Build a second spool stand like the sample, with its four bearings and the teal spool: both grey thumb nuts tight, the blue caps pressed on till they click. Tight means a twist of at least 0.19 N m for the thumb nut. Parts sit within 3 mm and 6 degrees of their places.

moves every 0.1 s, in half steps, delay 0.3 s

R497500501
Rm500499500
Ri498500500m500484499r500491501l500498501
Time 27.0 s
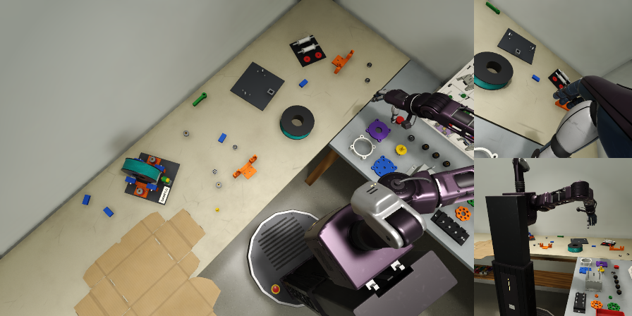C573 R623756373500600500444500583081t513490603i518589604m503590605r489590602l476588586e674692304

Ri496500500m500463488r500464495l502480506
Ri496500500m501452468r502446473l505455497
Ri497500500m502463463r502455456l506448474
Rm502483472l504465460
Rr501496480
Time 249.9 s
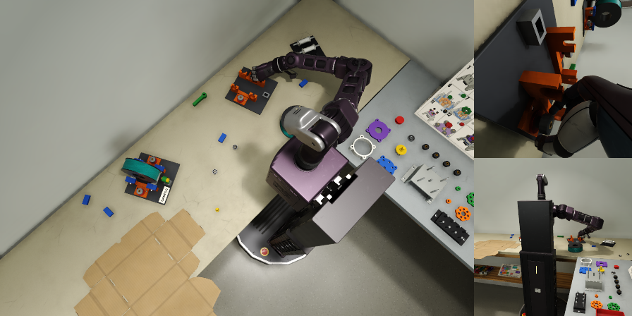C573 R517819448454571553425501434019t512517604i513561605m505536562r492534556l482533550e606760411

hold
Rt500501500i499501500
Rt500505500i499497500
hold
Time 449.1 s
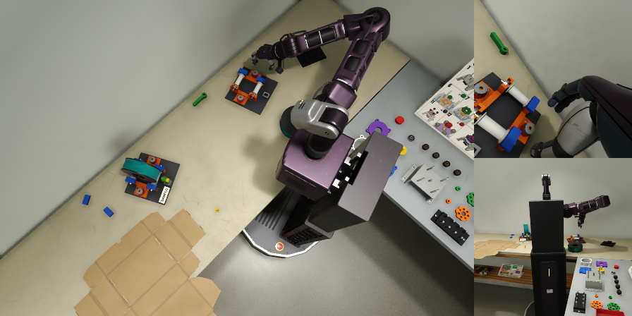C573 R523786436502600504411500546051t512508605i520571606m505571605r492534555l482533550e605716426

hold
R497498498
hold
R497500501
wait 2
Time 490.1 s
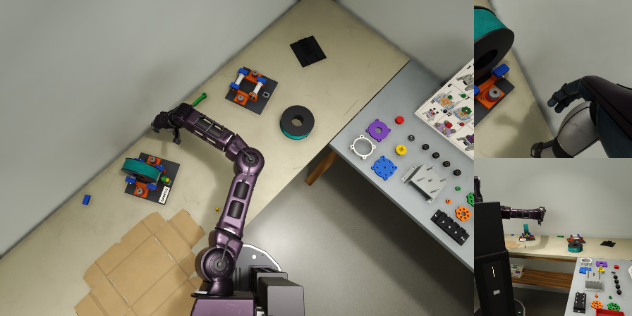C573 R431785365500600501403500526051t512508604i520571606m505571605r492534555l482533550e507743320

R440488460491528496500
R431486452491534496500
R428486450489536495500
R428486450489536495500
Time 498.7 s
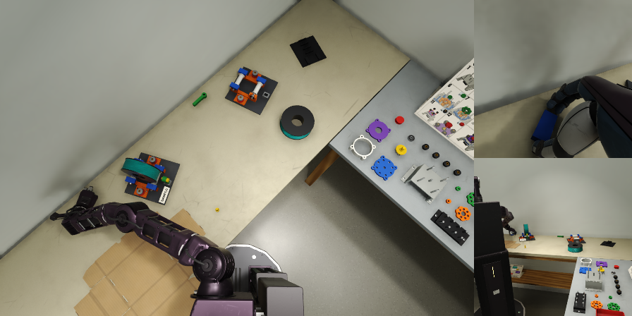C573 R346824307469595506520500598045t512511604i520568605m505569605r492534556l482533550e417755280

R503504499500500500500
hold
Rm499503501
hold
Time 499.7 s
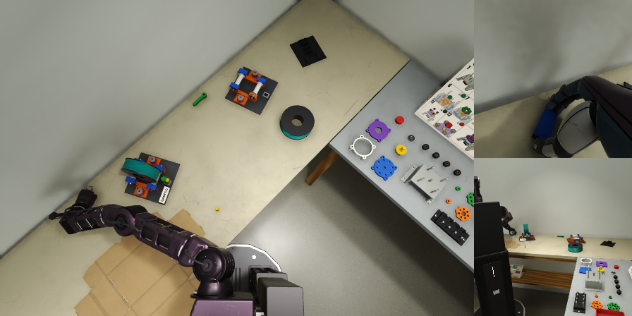C573 R346824307472596506520500598039t512514604i520564605m506567605r492534556l482533550e416756279

Rt501509499i499495499m500496500r500500499
Rt502520496i499490498m500493498r500500497l501500498
Rt502525493i499487497m499489497
Rt502522494i499486497
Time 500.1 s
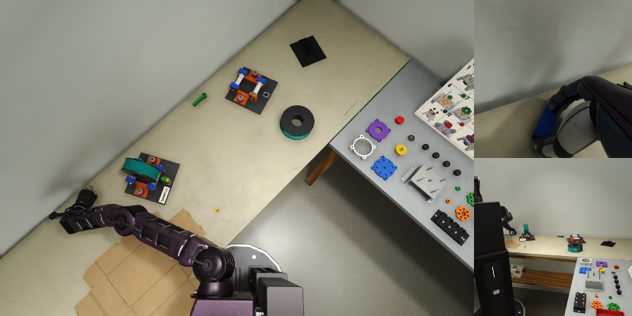C573 R346824307472596506520500598038t512514605i520563606m506566605r492534556l482533550e416756279

Rt502523494i499485497m499489498r500500498l501500498
Rr500500498
Rr500500498l500500498
Rr500500498l500500498
hold
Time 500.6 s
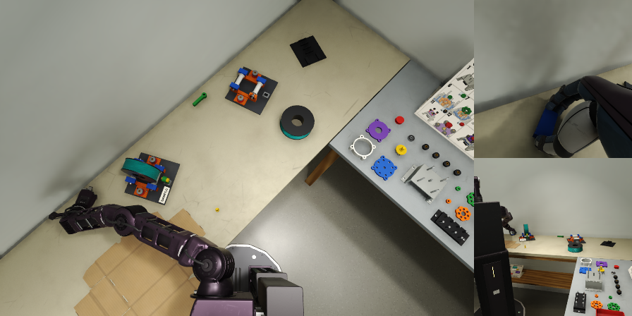C573 R346825307472596506520500598034t512517604i520563605m505564604r492534553l483533547e416756279

R501496496r500500498l500501498
R501470496
R501440498500498500500t502520495i498487497m500492498r500501498
R506432502500486500500t502516496i498489497m500494498l500501499
R511442502500470500500t502519495i498488497m500492498e528450566
R514460504500462500500t503521494i499487497m499491498r499501499e536456565
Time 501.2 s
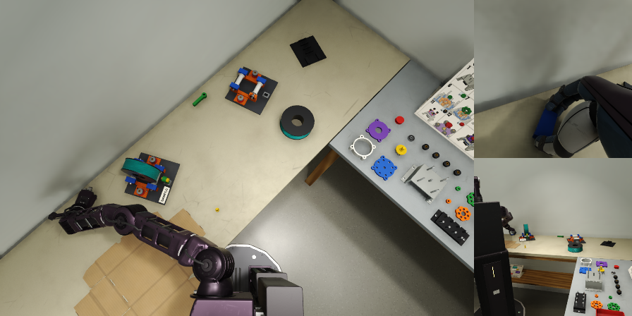C573 R346823306472596506519500598034t512517604i521562606m505564605r492534549l482534544e417754280

R513470502498460499500t503524493i499486497m499491498
R513476502498460499500
R512476503499460502500t503520495i498488498m500492498r500501499
R512476503499460502500t502516496i498489498m500494498
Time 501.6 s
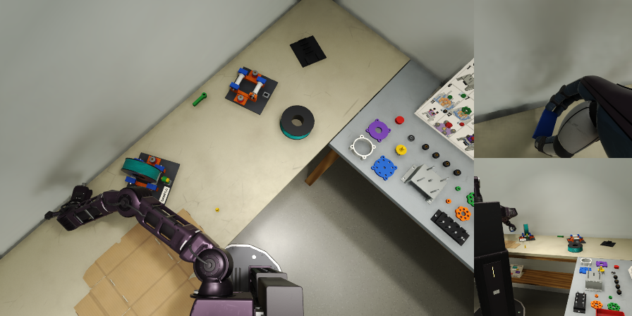C573 R347811307471596501502500600034t512516604i520562605m506563605r492535548l482535543e422744293

R512476503500462500500l500501500
R511476502500460500500
R511476502500460500500
R512476503500460500500
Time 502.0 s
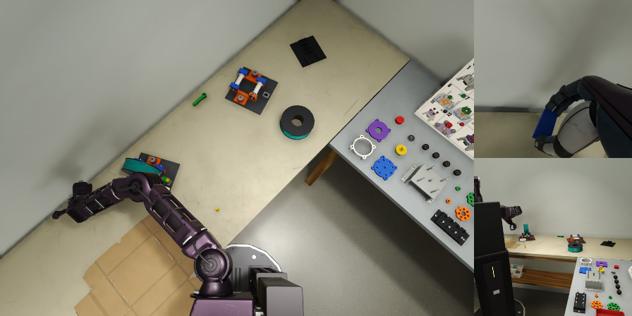C573 R349806308472596492474500597034t512517604i520563606m506564605r492536547l482535543e430740303

R512476503500460500500e536484526
R512476503499462502500e531484523
R511478502499462502500
R511478502500460500500
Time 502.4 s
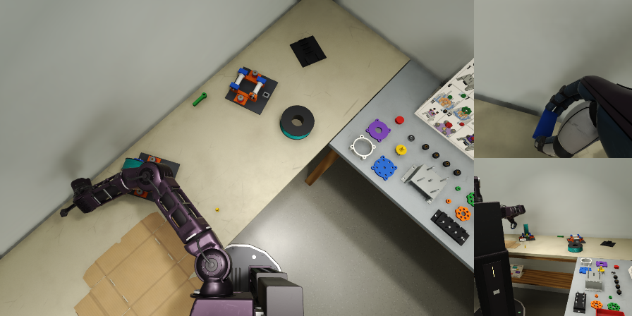C573 R351802308476596485448500585034t512516604i520562606m506564605r492536547l482536543e438738309

R511476502500460500500
R512476503500462500500
R511476502500460500500
R511476502500460500500
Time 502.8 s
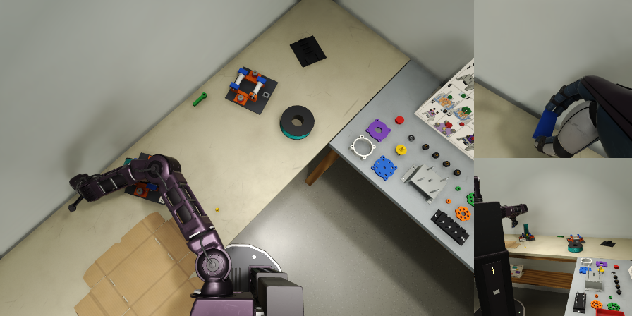C573 R354797309481596478426500567034t512516604i520562606m506564605r492536547l482536543e444735313

R511476502500460500500
R511478502500460500500
R511478502500460500500
R512478500500462500500
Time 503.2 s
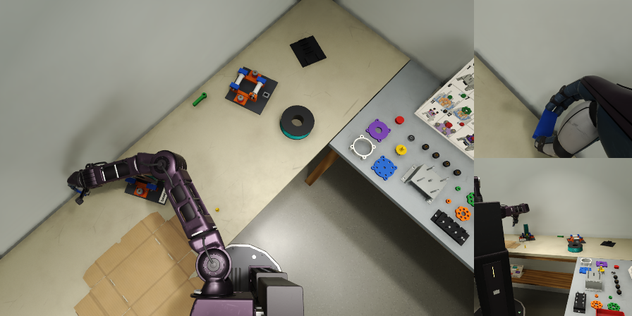C573 R356793310487596474410500544034t512516604i520562606m506564605r492536547l482536543e448734316

R512478500500464500500
R510482499500466500500
R507484500500472500500
R504490498500484500500
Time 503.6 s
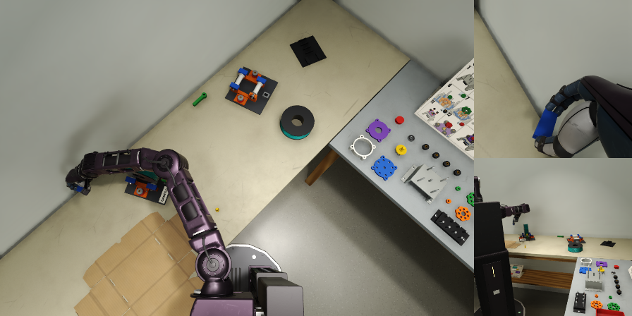C573 R358789311494596471402500521034t512516604i520562606m506564605r492536547l482536543e449734316

hold
R502498497500498500500
hold
hold
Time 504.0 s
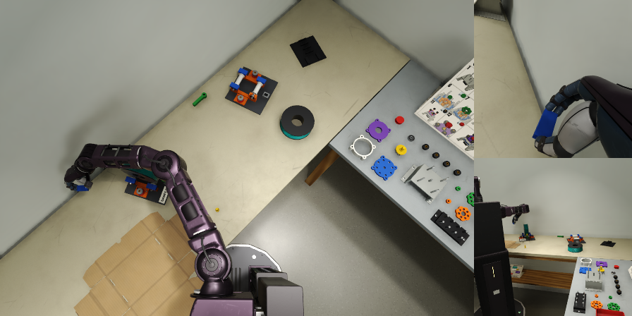C573 R359785311500595470400500499034t512516604i520562606m506564605r492536547l482536543e448735316

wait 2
Rt500517497i500489498m500494499
B497496497
B491490490
B483483483
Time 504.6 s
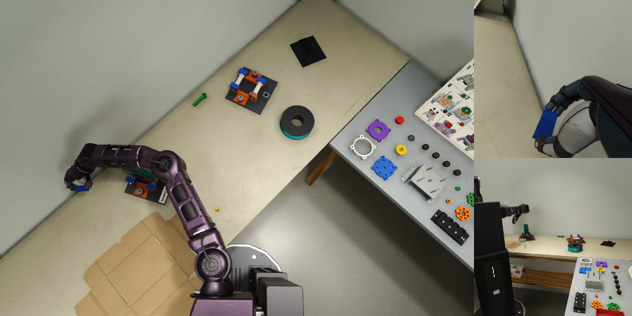C573 R359785311501595470400500497034t512516604i520562606m506564605r492536547l482536543e447735316

Rt503517497i498490498 B476476477
B470469471
Rt504517496 B465464465
B461460461
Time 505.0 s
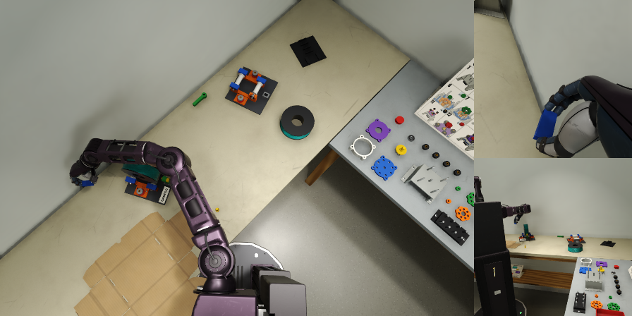C573 R365785318500596470400500500034t510516604i521562606m506564605r492536547l482536543e454735321

B457456457
B454454454
B451452452
B450451452
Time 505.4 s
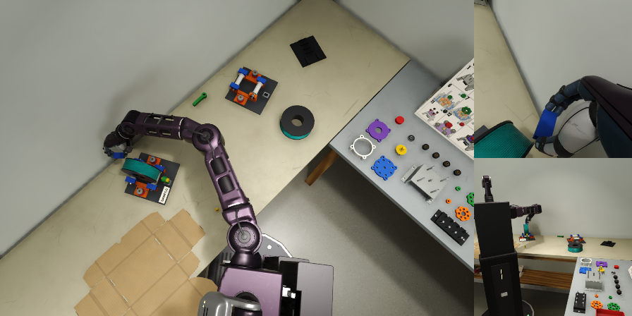C573 R388785342497595470400500509034t511516605i520562606m506564605r492536547l482536543e481735339

B450451452
B453453453
B456456456
B458458458
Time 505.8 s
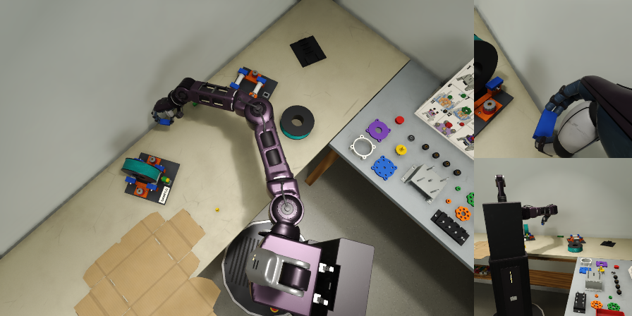C573 R435785380493595471403500524034t511516604i520562606m506564605r492536547l482536543e521735361

B463463463
B468467468
B474473475
B481480481
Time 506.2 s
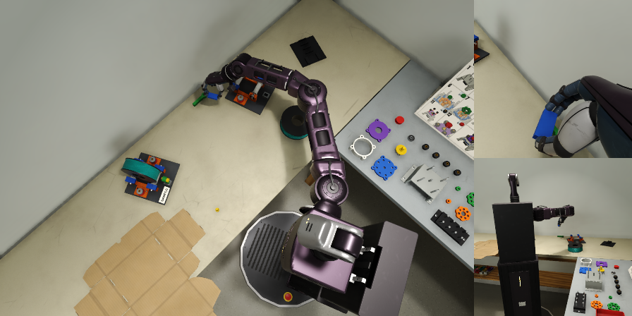C573 R479785406489595472407500537034t511516604i520562606m506564605r492536547l482536543e562735375

B488487487
Rt504517496m499494498 B495494494
hold
hold
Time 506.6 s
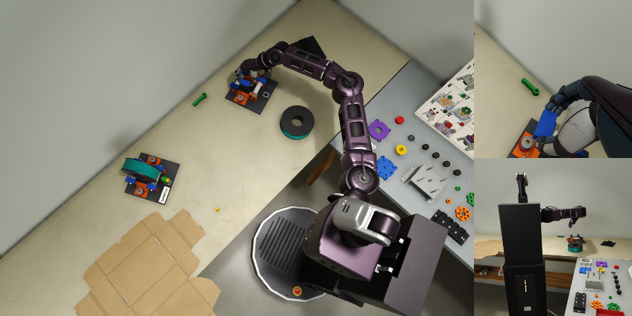C573 R505785418487595473410500544034t511516604i520562606m506564605r492536547l482536543e587735381

hold
hold
hold
Rt501517496m500495499
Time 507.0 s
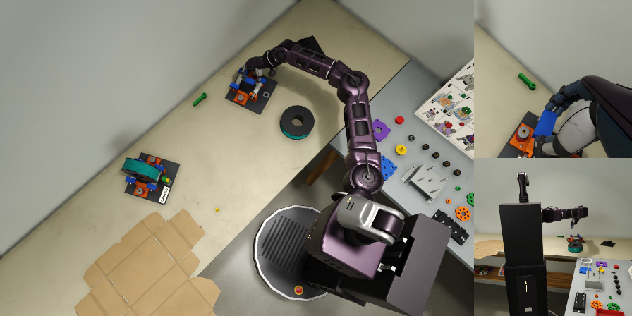C573 R510785420486595473411500545034t513516605i520562606m505563605r492536547l482536543e590735382

R499498497
hold
hold
R504520498
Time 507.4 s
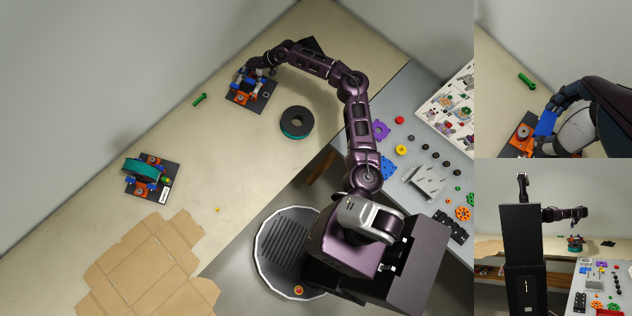C573 R510785420486595473411500545034t513516605i520562606m505563605r492536547l482536543e590735382

R508544498500502500500
R511562498
R511566498502502501500
R509564497503502499500
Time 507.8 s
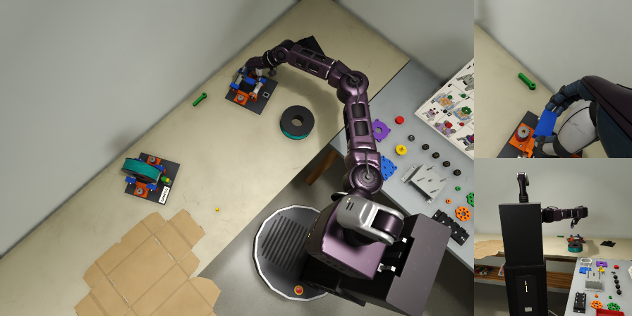C573 R510785420486595473411500545034t512516604i520562606m505563605r492536547l482536543e590736382

R508558498
R508550498500502500500
R507540497500502500500t500517496
R504522498
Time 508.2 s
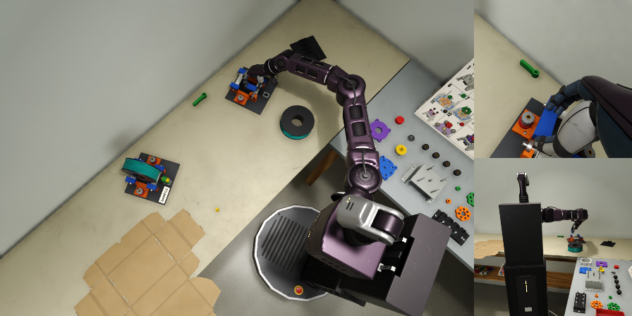C573 R513800420486596474411500546034t512516604i520562606m505563605r492536547l482536543e590741382

hold
hold
hold
R499500494505502496500
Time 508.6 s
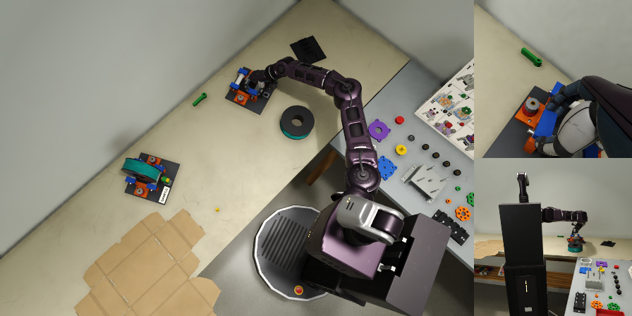C573 R514809420486596474412500547034t511516604i520562606m505564605r492536547l482536543e589745381

R497502491510506488500
R495504489515508484500t503517497m499494499
R495504489515506484500e492472502
R495504489514506486500e489478502
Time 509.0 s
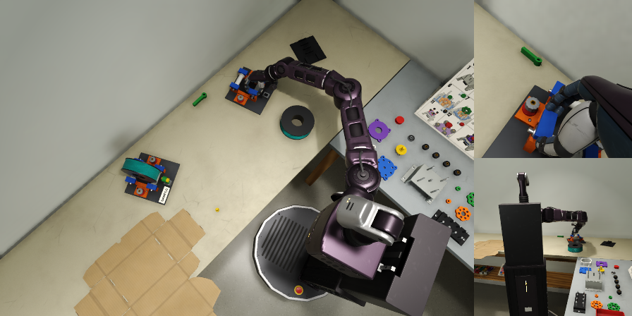C573 R514809420487596475412500548034t510516604i520562606m506564605r492536547l482536543e589745381

R496502492513504487500e490482501
R497502493508504491500
R498504496
R501506496
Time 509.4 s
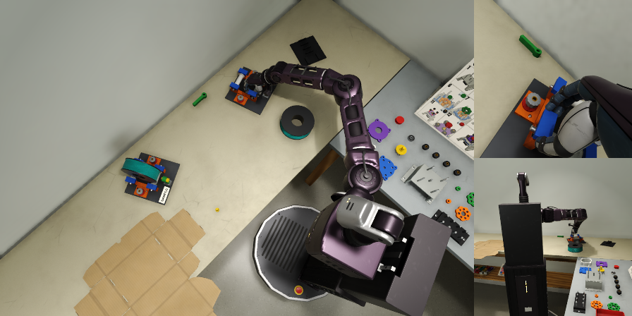C573 R513810419497599486415505552034t511516605i520562606m505564605r492536547l482536543e588740382

R501506498
hold
R499500497
R502498497
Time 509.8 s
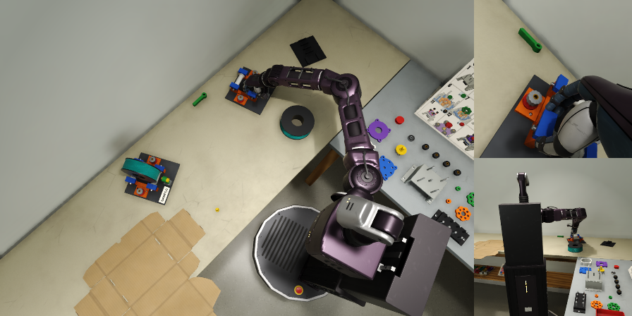C573 R513811419500599489416506554034t511516605i520562606m505564605r492536547l482536543e586739382

R504498498
R507498500
R507498500
R506500499498500503500
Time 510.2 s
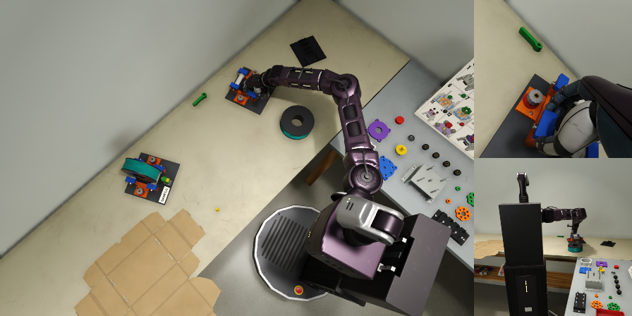C573 R513812419500599489416506554034t511516605i520562606m505564605r492536547l482536543e586739382

R506500499493500510500
R506500502488500514500t503519495i499488497m500492498
R506502502487500516500t503522494i499487497m500491498
R504504501488500514500t503524493i498485496m500490497
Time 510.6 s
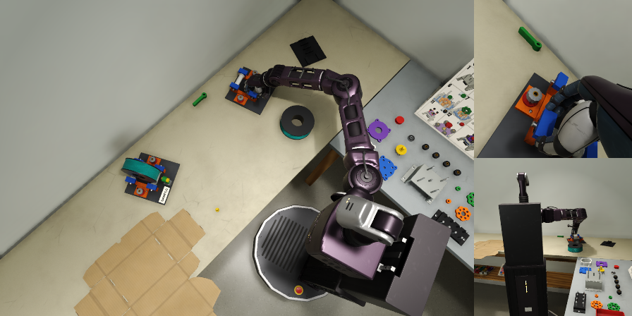C573 R514812419499599488416505554034t511517605i520562606m505564605r492536547l482536543e587740382

R504504501488500514500
R503502499491500511500t503523493
R499502497t503521494i499486497m500491498
Rt503523493i499485496m500490497
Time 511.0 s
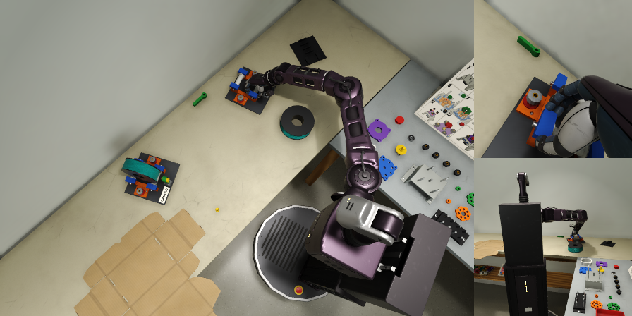C573 R514813419488597480415501553034t512517605i520563605m505564605r492536547l482536543e589743382

hold
hold
R499502497i498486497
R501504496
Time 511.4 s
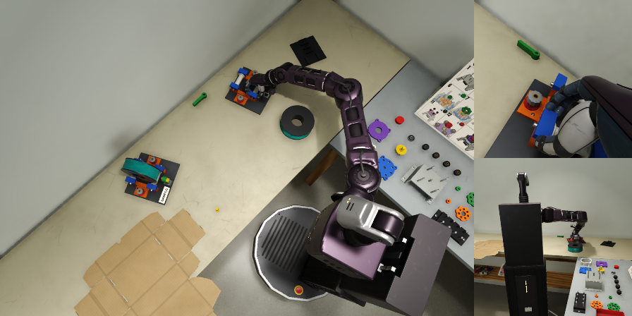C573 R514813419485596477415500553034t512517604i521562605m506564605r492536547l482536543e590745381

R501508496
R499512497
R499514497
hold
hold
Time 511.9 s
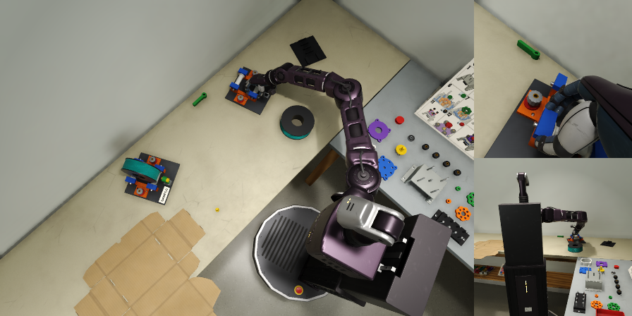C573 R514813419485596477416499554034t512517604i521562605m506563605r492536547l482536543e590745381

R498500499
R499500497
R499502497500500500500
hold
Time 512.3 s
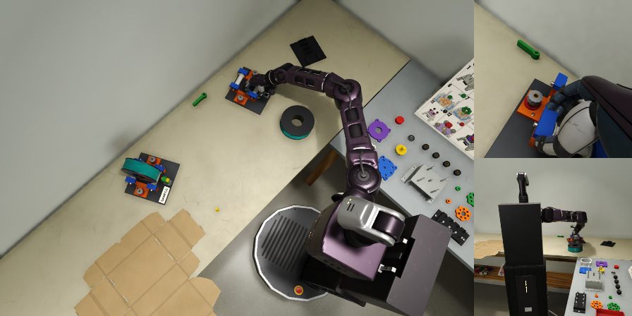C573 R514814419484596477416499554034t512517604i521562605m506563605r492536547l482536543e589746381

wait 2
R501500496m499492498
Rt502522494i498487497
R501498496
Rt502521495
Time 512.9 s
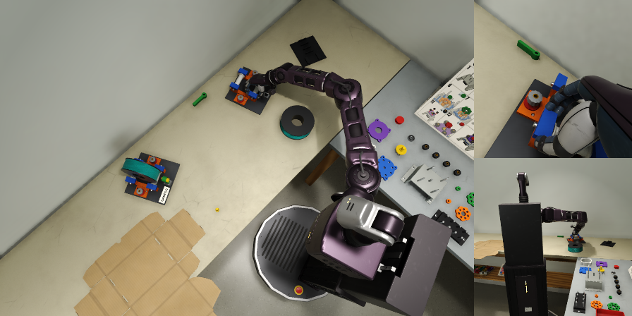C573 R514813419484596477415499553034t512516604i521562605m506563605r492536547l482536543e590746381

R499498497t502517496i499489498m500494499
Rt502514497i499490498m500496499
hold
hold
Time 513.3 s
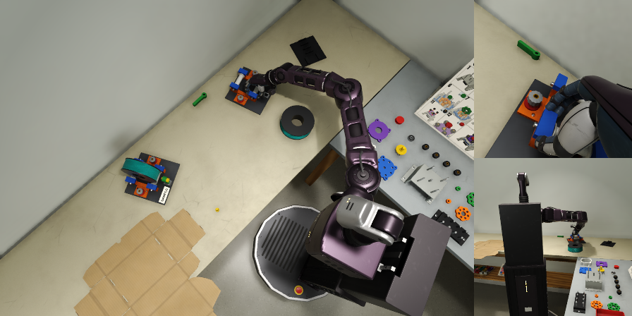C573 R514813419485596477415500553034t512517604i520562605m505564605r492536547l482536543e590745381

Ri499491498
hold
hold
R499496497
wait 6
Rt501507499i500495499m500498500
R501494496t500501500i500500501m500499500
R501478496t500498500i500502500m500502500
R499458497t500496500i500504500m500504500
R501440498t500493500i500506500m500506500r500500501l500500501
R502438497t501494500i500505500m500504500r500497503l500498504
R502458497t501497500r500498505l500499503
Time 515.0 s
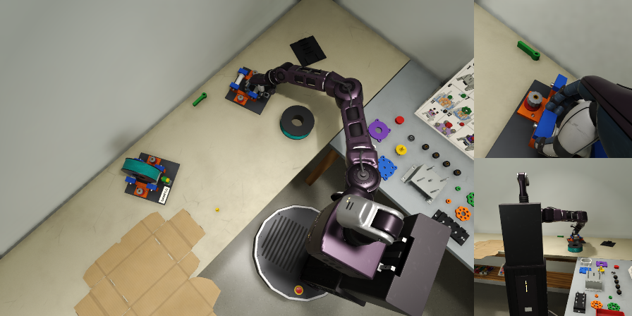C573 R514812419485596477415500553037t512515604i520564606m506565605r492536547l482536543e591744381

Rr500499503l501498504
Rr500500502l500500502
Rr500501503
Rl500500501
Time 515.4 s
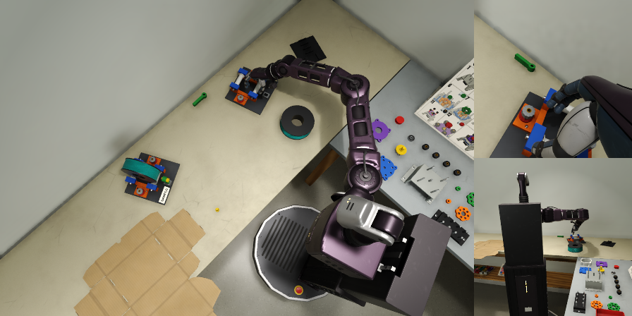C573 R514801419485596477415499553047t512509604i520569606m506570605r492534549l482534545e594740382

Rt500499500i499501500m500499500
Rt500495501i498506501m499491498r500500501
Rt500488501i496513500m498478485r500500501l500500501
Rt500484500i495516499m499469466
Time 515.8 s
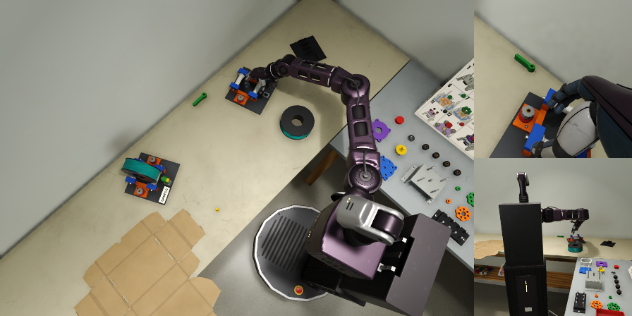C573 R514801419485596477415500553048t512509604i520569606m506570605r492534553l481534548e594740382

R499498497t500485498i494514497m501477462r500500501
Rm501489473
Rr500499501
Rm500499496
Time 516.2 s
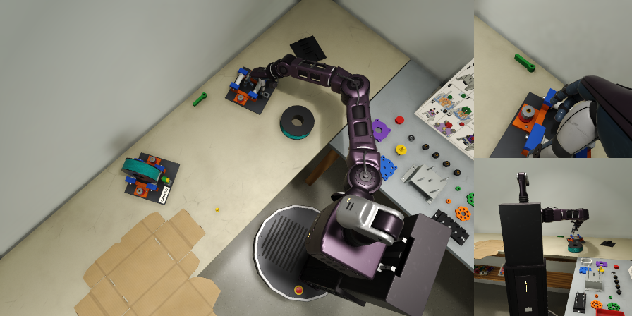C573 R514801419485596477415500553054t512498605i517581606m504547590r492535554l482534549e594740382

Ri500502499l501499501
R492496483497500501500t500511501i500488501m500500499
R479494455496502502500i500488501
R466492427494504506500t500515501i500489500
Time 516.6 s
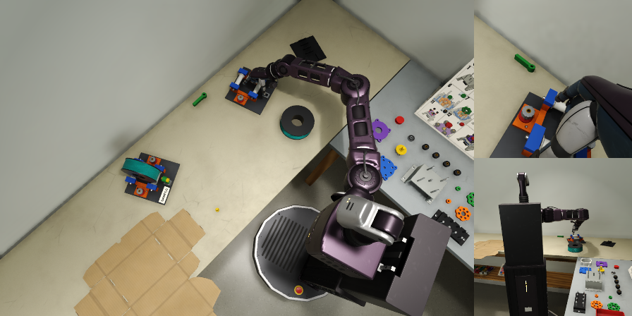C573 R514801419485596477415500553060t512489603i513587605m505536563r492534555l481534549e594740382

R458490408490506508500t500512500i500491499e507484500
R455488401489506509500t500512500i500490500e496484502
R453488397487506508500t500512500i500488500
R450492398487506508500t500511500i500495500
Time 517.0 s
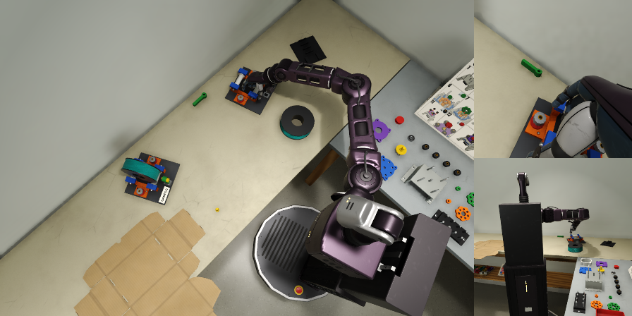C573 R510800411483595474416500555042t512501604i513575606m505536562r492534556l482533550e595739382

R449494399487506508500i500495500
R447504403486508510500t500502500i500496500
R439516407484510513500t500499500i500498500
R434530418481510514500t501505499i501493499m500500499r500500499l500500499
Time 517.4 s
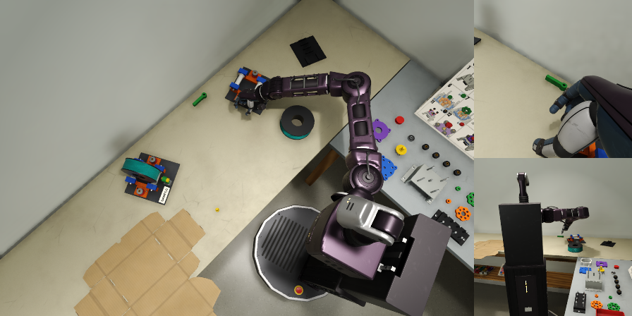C573 R502798394477592468418499558025t512513605i513564605m505536562r492534556l482533550e593736382

R433540432481510514500t501500500i500499500m500501500r500501500l500501500
R438544442482510512500t501507499i501492499m500500499r500500499l500500499
R445542452485508512500t499499500i499502500m500500501r500500501l500500501
R462530467489506509500t499499500
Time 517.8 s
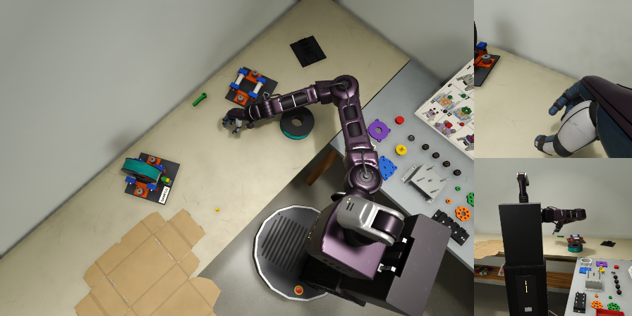C573 R488801372466585460422499563018t512518605i513560605m505536562r492534556l482533550e584742381

R480514482
hold
Rr500500499
hold
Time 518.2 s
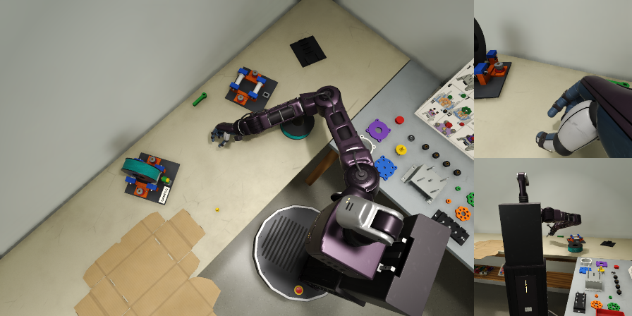C573 R476809362458577453426501567014t513520604i513558605m505536562r492534556l482533550e575753378

hold
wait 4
B502498500
B509492499
R500500500 B519483499
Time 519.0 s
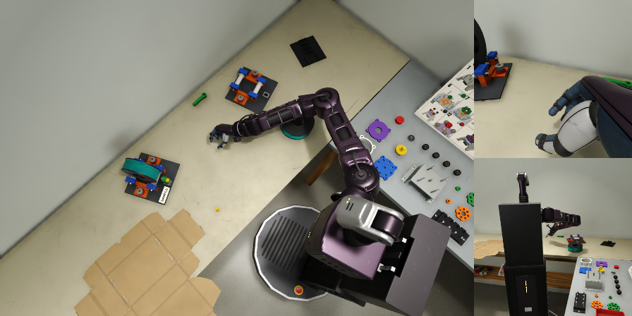C573 R476809362457577452426500567017t512519604i513560605m505536563r492534555l482533550e574754378

R498504506 B529475498
B537468497
B542463497
B546460497
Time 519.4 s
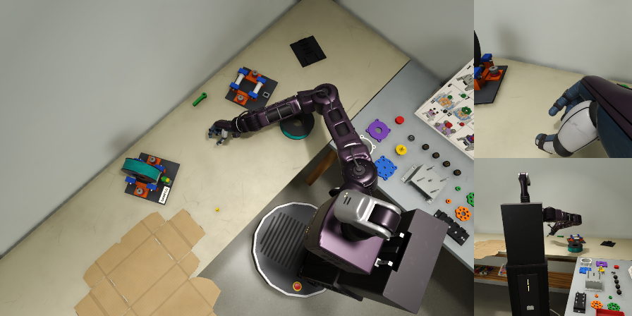C573 R474809368457577453426500568017t512519604i513560605m505536563r492534555l482533550e573754383

B548458497
B547459497
B543462497
B537467497
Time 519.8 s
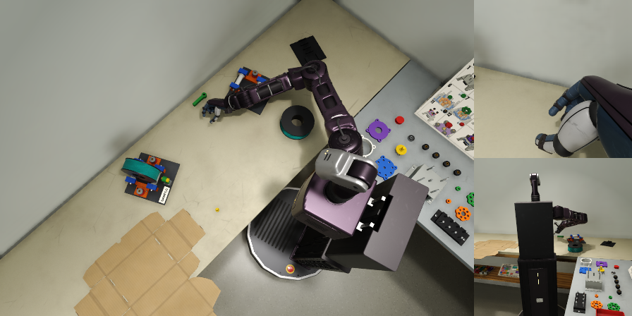C573 R467809390456577453427500568017t512519604i513560605m505536563r492534555l482533550e566754405

B531473498
B522481499
B512490499
hold
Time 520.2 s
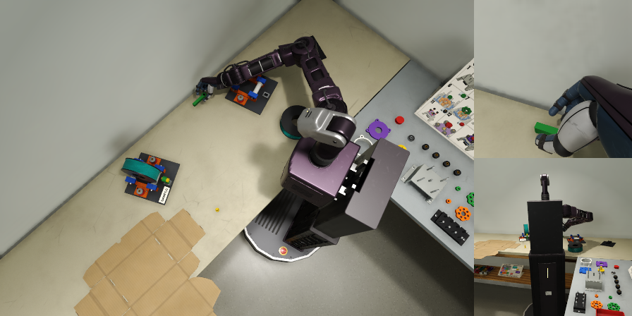C573 R459810417456577453428501569017t512519604i513560605m505536563r492534555l482533550e559754428

hold
hold
hold
hold
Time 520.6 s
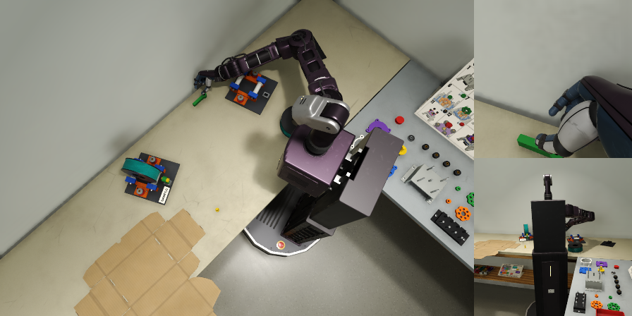C573 R457810422456577453428501569017t512519604i513560605m505536563r492534555l482533550e557754436

R502524497
R504548493
R503558492
R501556496
